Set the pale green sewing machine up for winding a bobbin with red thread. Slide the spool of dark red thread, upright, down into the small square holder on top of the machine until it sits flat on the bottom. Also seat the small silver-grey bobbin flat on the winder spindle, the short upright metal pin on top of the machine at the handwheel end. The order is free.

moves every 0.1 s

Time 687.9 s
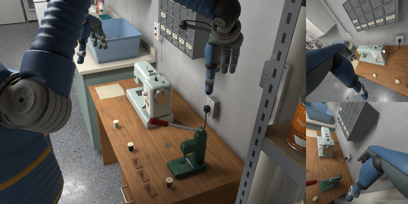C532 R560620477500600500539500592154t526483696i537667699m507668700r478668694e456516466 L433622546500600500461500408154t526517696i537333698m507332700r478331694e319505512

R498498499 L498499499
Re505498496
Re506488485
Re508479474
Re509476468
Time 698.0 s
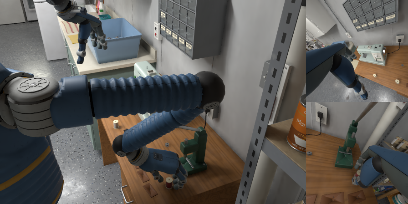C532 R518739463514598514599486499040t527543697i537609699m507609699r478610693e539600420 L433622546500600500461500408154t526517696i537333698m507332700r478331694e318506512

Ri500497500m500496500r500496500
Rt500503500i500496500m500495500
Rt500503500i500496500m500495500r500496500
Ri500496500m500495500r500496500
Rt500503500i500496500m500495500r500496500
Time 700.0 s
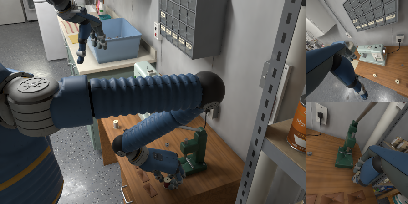C532 R518738463513598514599487499017t527549698i537585700m507598700r478587693e539600420 L433622546500600500461500408154t526517696i537333698m507332700r478331694e318506512

Rt500508498i500497498m500498498
Rt500509498
Rm501497499
Ri500498500m501495499r500499500
hold
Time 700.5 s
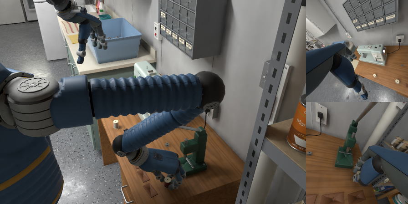C532 R518738463513598514599487499014t527552697i537584699m507599700r478587694e539600420 L433622546500600500461500408154t526517696i537333698m507332700r478331694e318506512

Rt499503499i500499500
hold
hold
Rt500503499m500498499
Rt500501500m500501500
Rt500499500i500502500m500502500r500502500
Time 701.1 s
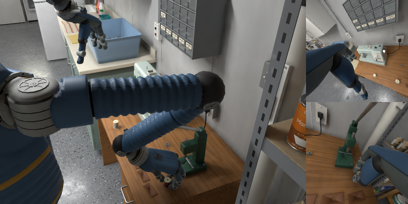C532 R518738463513598514599487499015t527550697i537583699m507599700r478587693e539600420 L433622546500600500461500408154t526517696i537333698m507332700r478331694e318506512

Rt500498500i500504500m500503500r500503500
Rt500496500i500505500m500504500r500505500
Rt500492500i500513501m500507500r500512500
Rt500490500i500518501m500509500r500519500
Rt500495501i500518501m500505500r500516500
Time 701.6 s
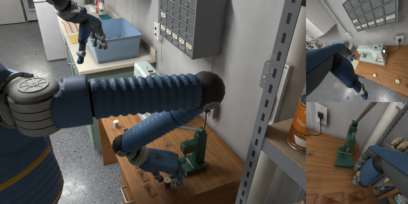C532 R518738463513598514599487499035t527542698i537597699m507608700r478601693e539600420 L433622546500600500461500408154t526517696i537333698m507332700r478331694e318506512

Rt500499500
hold
hold
hold
hold
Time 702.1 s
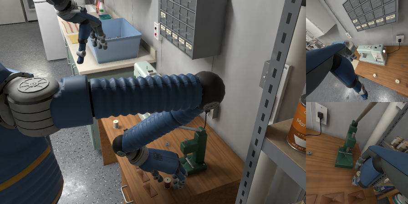C532 R518738463513598514599487499042t527541698i537608700m507610700r478610693e539600420 L433622546500600500461500408154t526517696i537333698m507332700r478331694e318506512

hold
R497499495500498500500
R496500492500496500500t499503501i500495500m500495500r500496500
R496500492500496500500t499504501m500494500
R498499495t500505500i500494500m500494500r500496500
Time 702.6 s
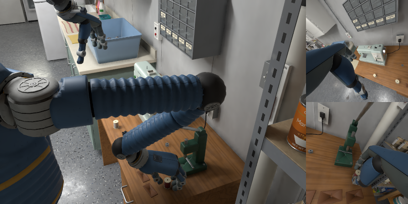C532 R517739461513598515599487503034t526544698i537604700m507604700r478606693e539600418 L433622546500600500461500408154t526517696i537333698m507332700r478331694e318506512

Rt500506500i500494500m500494500r500496500
Rt500505500i500494500m500494500r500496500
Rt500505500i500494500m500494500r500496500
Rt500505500i500494500m500494500r500496500
Rt500501499i500499499m500498499r500495500
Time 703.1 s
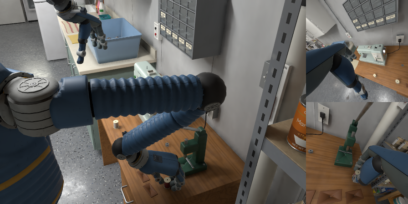C532 R517739461513598515599487503022t527549699i537596700m507597701r478600693e539600418 L433622546500600500461500408154t526517696i537333698m507332700r478331694e318506512

Rt500505499i500498499r500491500
Rt500509498i499497499m500498499
Rt501511497i499496499m500497499
Rt500509497i500495498
Rt500509497i500493498m501495498r500499500
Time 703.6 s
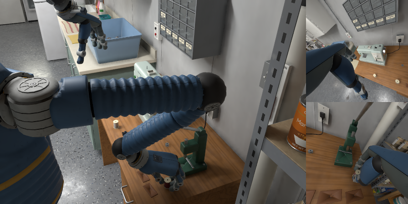C532 R517739461513598515599487503020t527551698i537596700m507598700r478591693e539600418 L433622546500600500461500408154t526517696i537333698m507332700r478331694e318506512

Rt500506499i500495499m501496499
Rt500507499
hold
R498496499
R499488499
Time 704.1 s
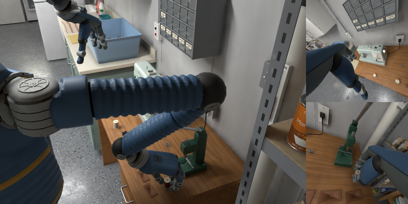C532 R517739461513598515599487503021t526550698i537596700m507597700r478591693e539600418 L433622546500600500461500408154t526517696i537333698m507332700r478331694e318506512

R500477500
R506463501500498500500
R511454502500497500500
R518451502500496499500t500509498m500496498
R521453503500496499500t501510497i500495498
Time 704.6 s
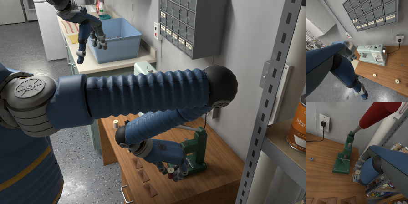C532 R522722462512598515599487507020t526551698i537595700m507597700r478591693e542589405 L433622546500600500461500408154t526517696i537333698m507332700r478331694e318506512

R523457505500496499500
R524459507500496499500e500484442
R523460508500496499500e498500433
R523461509500496499500e495513433
R524462510501496498500
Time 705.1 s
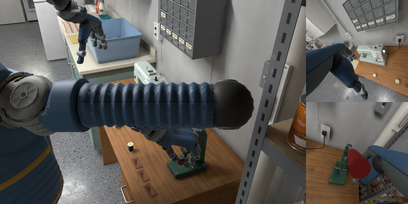C532 R532705465510598514598488514020t527551698i537595699m507597700r478591693e541584375 L433622546500600500461500408154t526517696i537333698m507332700r478331694e318505512

R525462511501495498500
R526460512502495498500
R527457514502496499500
R529453516502496498500
R530449520502496498500
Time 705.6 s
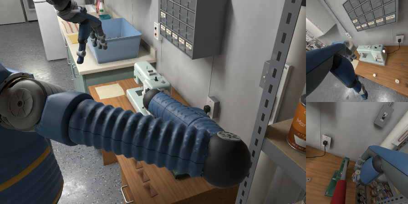C532 R544687472509598516597488521020t527551698i537595699m507597700r478591693e536601351 L433622546500600500461500408154t526517696i537333698m507332700r478331694e318506512

R525447526501495498500
R518448534501495498500
R506452542501492498500
R494458547501489498500t500507499i499496500
R482466550501485499500t500508498i499496499
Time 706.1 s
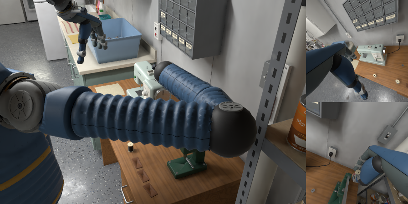C532 R550667489507598516594487533020t527551698i537596700m507597700r478591693e538588358 L433622547500600500461500408154t526517696i537333698m507332700r478331694e318506512

R471475552502482499500t500509498i500495499
R464482552502482499500i500495498e500446547
R459487552502483499500t500510498
R457489552502485500500
R456490553502486500500
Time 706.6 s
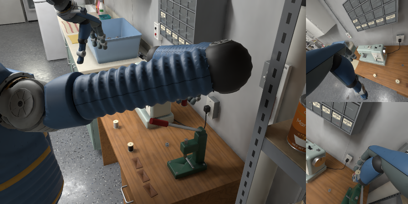C532 R534661512504598518583487555020t526551698i537595700m507597700r478591693e538563380 L433622546499600500461500408154t526517696i537333698m507332700r478331694e318505512

R456490552502486500500
R456490552502486500500
R456491551502486501500
R456491552502486501500
R457491553502484501500
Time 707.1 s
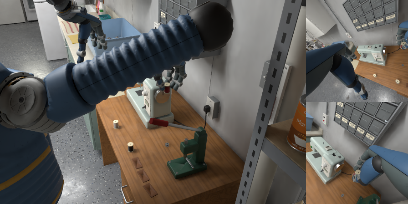C532 R516658536500598518569487571020t526551698i537595700m507597700r478591693e532550404 L433622546499600500461500408154t526517696i537333698m507332700r478331694e318505512

R459492555502481500500
R463494556502482500500
R467495559502486500500
R472498561503492501500
R478500563503496500500e479509559
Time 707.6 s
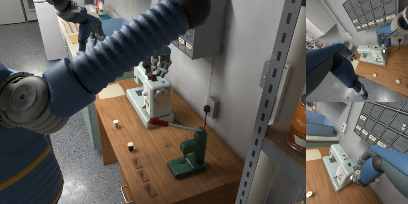C532 R501656562495599516553488584020t526551698i537595700m507597700r478591693e524544427 L433622546500600500461500408154t526517696i537333698m507332700r478331694e319505512

R484504564503498500500
R490506565503498500500
R495508566503498500500
R498508565
R499508558504499499500
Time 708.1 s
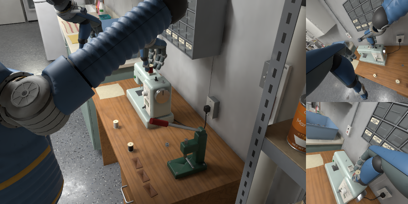C532 R498659591494599515550490586020t526551698i537595700m507597700r478591693e512548451 L433622547500600500461500408154t526517696i537333698m507332700r478331694e319505512

R499507549504499499500e481528541
R500505535e487526530
R500503523
R501504513
R500506508
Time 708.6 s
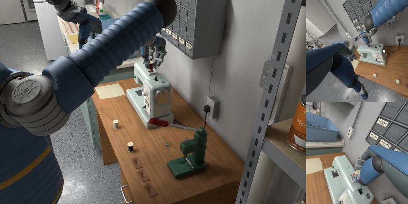C532 R498662605494598517549488587020t526551698i537596700m507597700r478591693e506555463 L433622546500600500461500408154t526517696i537333698m507332700r478331694e319505511

R500508505502500499500
R499510502
R499507501
R498503500
hold
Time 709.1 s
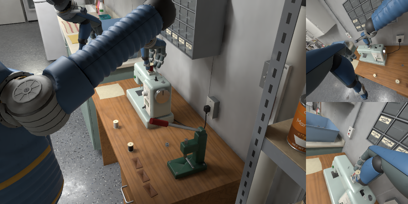C532 R499665606494598518548486587020t526551698i537596700m507597700r478591693e505557465 L433622547500600500461500408154t526517696i537333698m507332700r478331694e319505512

hold
hold
hold
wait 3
R498499497
hold
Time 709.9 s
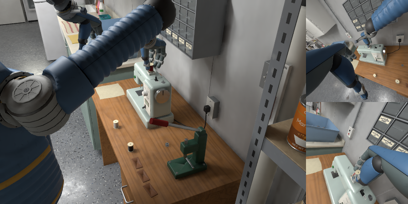C532 R498666606495598519548486586020t526551698i537596700m507597700r478591693e505557465 L433622546500600500461500408154t526517696i537333698m507332700r478331694e319505512

hold
hold
R498498499
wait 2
R499499498
R499500498
hold
